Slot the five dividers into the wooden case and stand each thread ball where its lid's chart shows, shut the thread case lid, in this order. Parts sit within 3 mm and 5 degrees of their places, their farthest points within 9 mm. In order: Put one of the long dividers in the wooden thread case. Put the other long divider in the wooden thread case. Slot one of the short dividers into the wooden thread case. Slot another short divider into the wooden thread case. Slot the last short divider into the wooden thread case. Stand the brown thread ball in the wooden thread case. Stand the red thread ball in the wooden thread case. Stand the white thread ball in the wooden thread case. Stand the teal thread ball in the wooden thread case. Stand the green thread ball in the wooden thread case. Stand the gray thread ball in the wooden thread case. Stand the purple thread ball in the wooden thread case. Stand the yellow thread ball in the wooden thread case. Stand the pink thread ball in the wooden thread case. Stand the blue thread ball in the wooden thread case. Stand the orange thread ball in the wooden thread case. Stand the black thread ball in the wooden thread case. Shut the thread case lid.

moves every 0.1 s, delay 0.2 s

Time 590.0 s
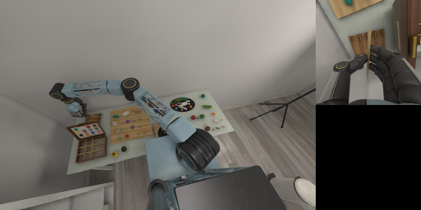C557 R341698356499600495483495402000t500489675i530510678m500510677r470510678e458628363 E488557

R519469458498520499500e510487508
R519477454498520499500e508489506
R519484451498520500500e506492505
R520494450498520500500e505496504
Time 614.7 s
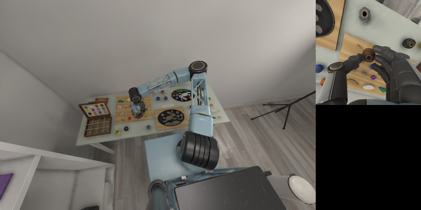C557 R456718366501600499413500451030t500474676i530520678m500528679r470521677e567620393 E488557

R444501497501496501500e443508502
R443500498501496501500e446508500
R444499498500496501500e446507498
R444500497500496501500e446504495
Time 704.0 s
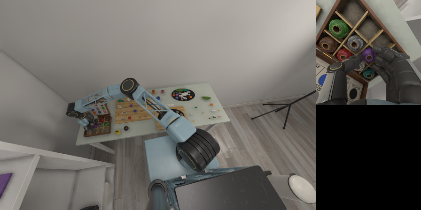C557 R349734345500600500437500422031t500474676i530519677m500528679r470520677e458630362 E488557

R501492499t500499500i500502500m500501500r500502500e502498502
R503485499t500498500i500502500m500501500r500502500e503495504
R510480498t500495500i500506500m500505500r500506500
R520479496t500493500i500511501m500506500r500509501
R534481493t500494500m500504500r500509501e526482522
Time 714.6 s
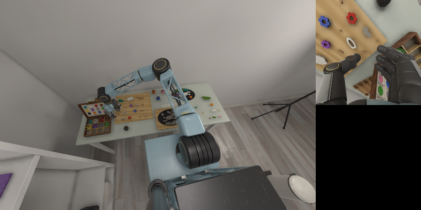C557 R401722373498600501437500422043t500466676i530532678m500532678r470532678e509614391 E488557

R549499531e548493506
R548499531e547493504
R547500532501500500500e546494502
R547500532e545495500
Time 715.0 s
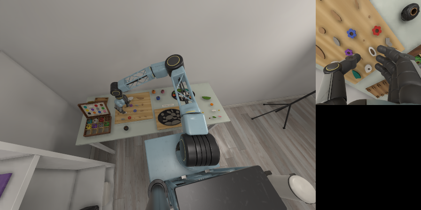C557 R421721385498600501437499422043t500466676i530532678m500532678r470532678e530611394 E488557

R547499533e546497499
R547498533e544496497
R546499533e544495495
R546500534e541497494
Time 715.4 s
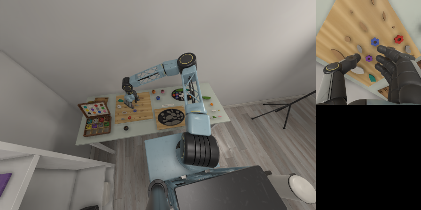C557 R440721398497600502438500422043t500466676i530532678m500532678r470532678e550609395 E488557

R545498535501500500500e540497493
R545499535e539497492
R545500534e535500492
R544500535500501500500e534500491
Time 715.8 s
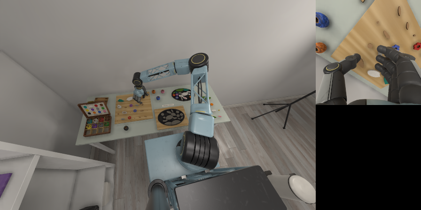C557 R459721412497600502438500422043t500466676i530532678m500532678r470532678e567608392 E488557

R544499536e533499490
R545499536501500500500e531502490
R545499535501500500500
R545501534
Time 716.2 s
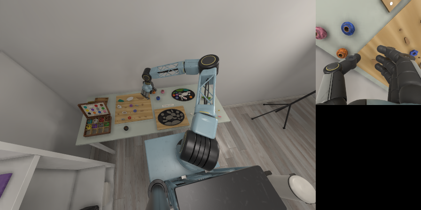C557 R478721426496600502437499422043t500466676i530532678m500532678r470532678e581608389 E488557

R545501535e525503490
R545502534e523508491
R544503531e521506491
R538503527501500500500e516505493
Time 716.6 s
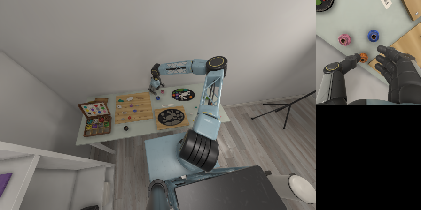C557 R499721442496600503437500422043t500466676i530532678m500532678r470532678e595610384 E488557

R530505521e512507495
R520507514e507505497
R511508507e503504499
R504505502
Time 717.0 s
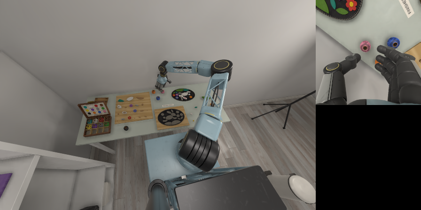C557 R513722452496600503437500422043t500466676i530532678m500532678r470532678e599612382 E488557

R501502500
hold
hold
hold
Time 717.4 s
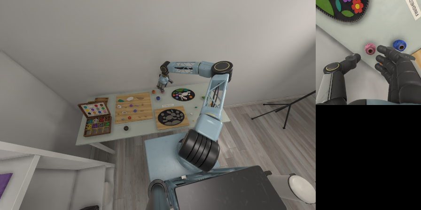C557 R516725454496600503437500422043t500466676i530532678m500532678r470532678e600613381 E488557

hold
R499500500
hold
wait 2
R499505499
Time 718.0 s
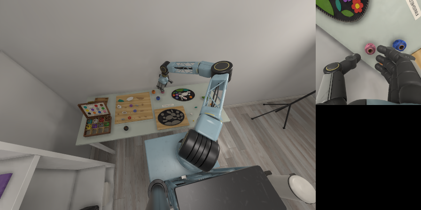C557 R515725454496600503437500422043t500466676i530532678m500532678r470532678e600613381 E488557

R498511497
R498519496
R499522496e500514501
R499521498
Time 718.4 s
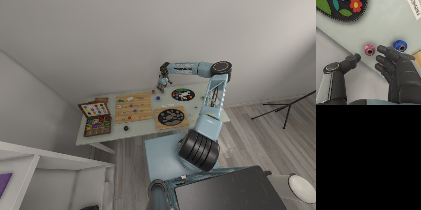C557 R515729453496600503437500422043t500466676i530532678m500532678r470532678e599615382 E488557

R500515499
R500507500
hold
hold
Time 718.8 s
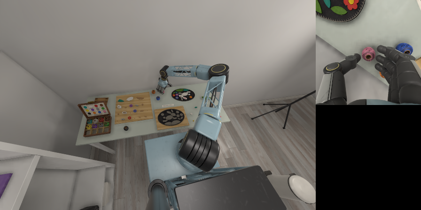C557 R514735452496600503437500422043t500466676i530532678m500532678r470532678e599619382 E488557

hold
Rt500504500i500496500m500496500r500497500
Rt500507500i500493500m500493500r500494500
Rt500510500i500490500m500490500r500491500
Rt500511500i500489500m500489500r500489500
Rt500501500i500495500m500499500r500496500
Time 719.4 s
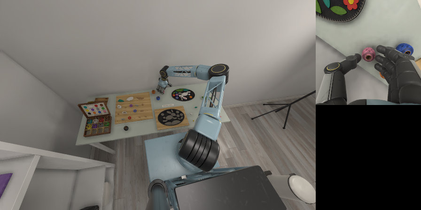C557 R515735452496600503437500422037t500468676i530529678m500529678r470530678e599619383 E488557

Rt500499499i500496499r500496500
Rt500504499i500499500m500496499r500501500
Rt500508498i500498499m500494498r500499499
hold
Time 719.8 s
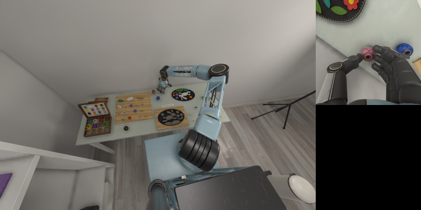C557 R515735452496600503437500422031t500472676i530520678m500526679r470522678e599619383 E488557

Rr500499500
Rm500493498
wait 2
R499493499
R497485497
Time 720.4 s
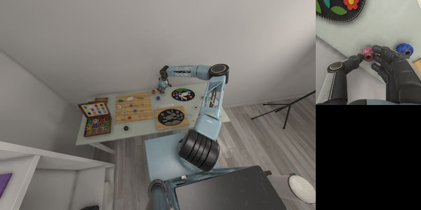C557 R515735452496600503437500422029t500474676i530518677m500526679r470521677e599619383 E488557

R490477490e502487498
R482474482
R471474474
R462476468e487480504
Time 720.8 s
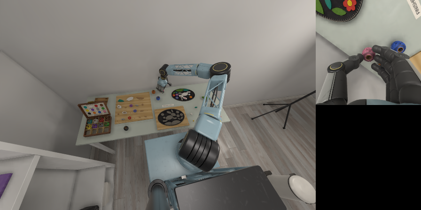C557 R512729450496600504437500422029t500474676i530518677m500527679r470520677e599616382 E488557

R458481464499500500500e483485506
R457485463e481489507
R457488463e477489508
R456490462e474492509
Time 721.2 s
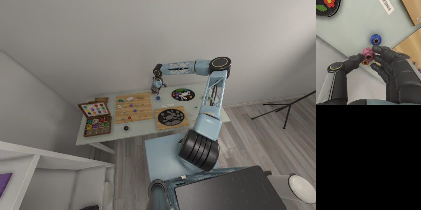C557 R497720437496600504437501422029t500474676i530518677m500527679r470520677e595608383 E488557

R456491462499500499500e473492509
R456492463e469495510
R456494463e467497510
R456495462e466497509
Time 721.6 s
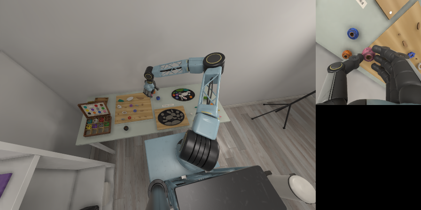C557 R479715421497600503437501422029t500474676i530518677m500527679r470520677e585603387 E488557

R456496462499500500500e463498509
R456497462498499500500e462498508
R455498462e459501508
R456499462499500500500e458501506
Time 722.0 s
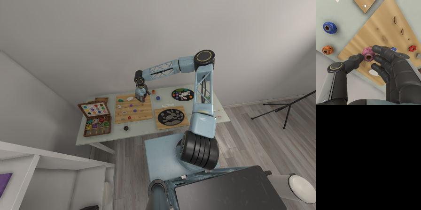C557 R458713404498600502437500422029t500474676i530518677m500527679r470520677e566601391 E488557

R456499462e455502505
R456501462e456505504
R456501462499500500500e454507503
R456503462e452507501
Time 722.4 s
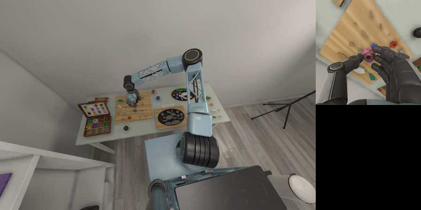C557 R440713388498600502437500422029t500474676i530518677m500527679r470520677e549602394 E488557

R456503462e451507499
R456504462500500499500e450508497
R457504462e448507494
R456504462499499500500e449508492
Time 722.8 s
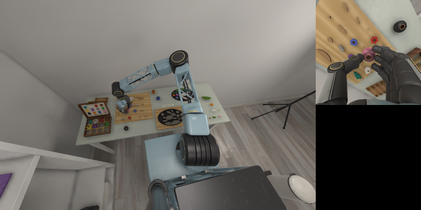C557 R424715375499600501437500422029t500474676i530518677m500527679r470520677e534604394 E488557

R456505462e450508490
R456505461e450510488
R457506462e451510486
R457506462500500500500e451513484
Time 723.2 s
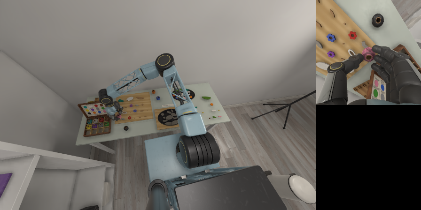C557 R403717357500600500438500422029t500474676i530518677m500527679r470520677e507608389 E488557

R458507463e452513482
R459509464e454511480
R465511470e462512482
R474513477
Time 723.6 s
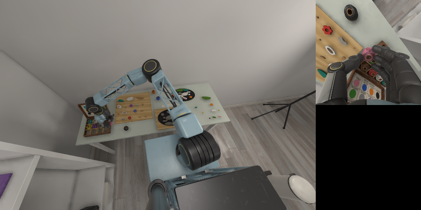C557 R387720344501600500438500422029t500474676i530518677m500527679r470520677e492612384 E488557

R485513487
R494512495
R499507499
hold
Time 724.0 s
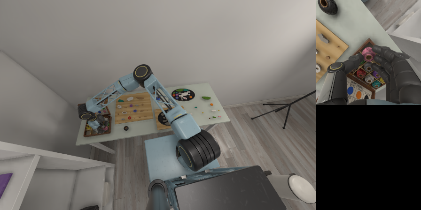C557 R378725336500600500438500422029t500474676i530518677m500527679r470520677e479617378 E488557

hold
hold
hold
hold
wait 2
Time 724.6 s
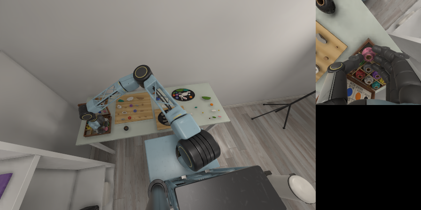C557 R378726336500600500438500422029t500474676i530518677m500527679r470520677e478618378 E488557

hold
R501504500
R500508500
R500512501e497511499
R499514501
R500513500
R500509500
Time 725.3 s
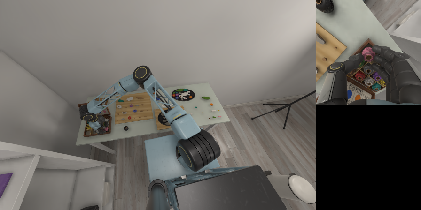C557 R378729336500600500438500422029t500474676i530518677m500527679r470520677e478620378 E488557

hold
R500501500
hold
hold
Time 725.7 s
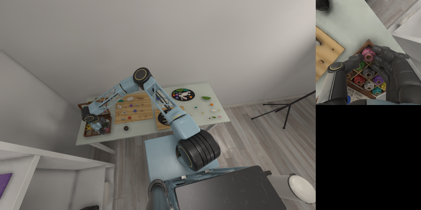C557 R378733336500600500438500422029t500475676i530518677m500527679r470520677e477622377 E488557

hold
Rt500504499m500494499
R500499500t500501500m500498500
Rt500499500m500501500
R500497500i500501500r500501500
R501492500t500499500i500502500r500502500
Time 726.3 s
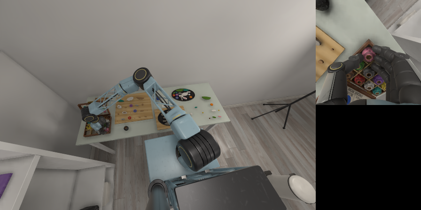C557 R377733336500600500438500422029t500474676i530518677m500527679r470520677e477622377 E488557

R502486501t500499500m500501500
R508483507t500497500i500504500m500503500r500504500e511490506
R516483514t500493499i500510500m500506499r500508500e520490511
R529486522t500493499i500511500m500506499r500509500e530490516
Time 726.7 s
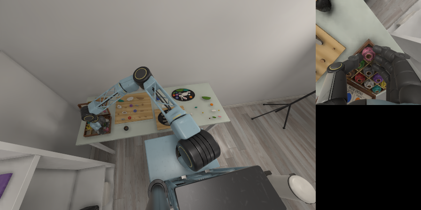C557 R378730336500600500438500422032t500473676i530520677m500528679r470522678e478620377 E488557

R537489528t500495500i500509501m500503500e539487519
R543493533m500500499e545489520
R545495535m500499500r500502501e548490519
R546497536t500499500e549491517
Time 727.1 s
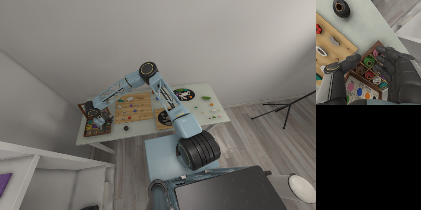C557 R388724344499600501438500422044t500467676i530530677m500534678r470530678e489615384 E488557

R546498536r500501500e547493514
R546499535e547494512
R545500535e547494510
R545500535e548493508
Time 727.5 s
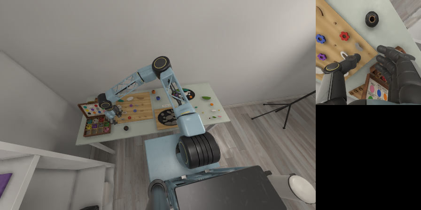C557 R407722358499600500438500422044t500466676i530532678m500533678r470532678e510611391 E488557

R546499535e549494506
R546499535e549494504
R546499535e548494502
R546499535e547495500
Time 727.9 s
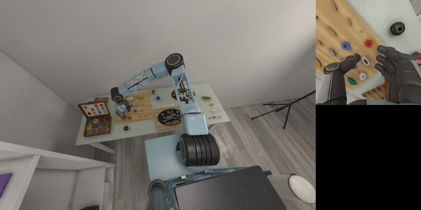C557 R425723373499600500438500422044t500465676i530532678m500533678r470533678e530608394 E488557

R546499535e546495498
R546500535e544494496
R546500535e543493494
R546499535e543494493
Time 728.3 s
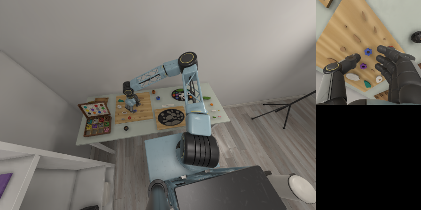C557 R444722387500600500438500422044t500465676i530532678m500533678r470533678e550607394 E488557

R546498535e541495492
R546498534e540496491
R545499534e538497490
R545499535e534499490
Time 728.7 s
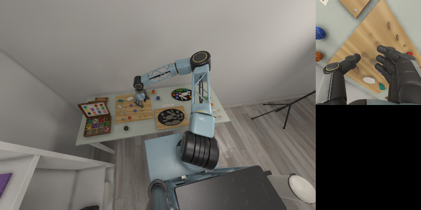C557 R464722401500600500438500422044t500465676i530532678m500533678r470533678e568604391 E488557

R546499535e533498489
R545500534e532501489
R544500533e529501489
R538502529e523502491
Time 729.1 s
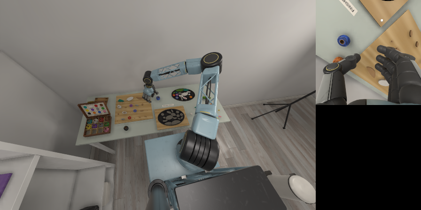C557 R483721415500600500438500422044t500465676i530532678m500533678r470533678e584603387 E488557

R531504524e517502493
R519507515e509506497
R511508508
R504505503
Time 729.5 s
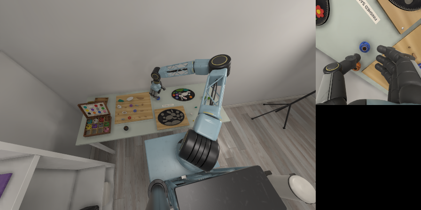C557 R498722427500600499438499422044t500465676i530532678m500533678r470533678e594605383 E488557

hold
hold
hold
hold
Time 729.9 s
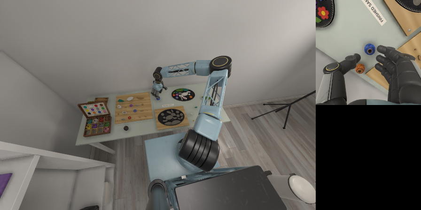C557 R501724430500600500438500422044t500465676i530532678m500533678r470533678e595606383 E488557

hold
R499500500
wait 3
R500506498
R500513497
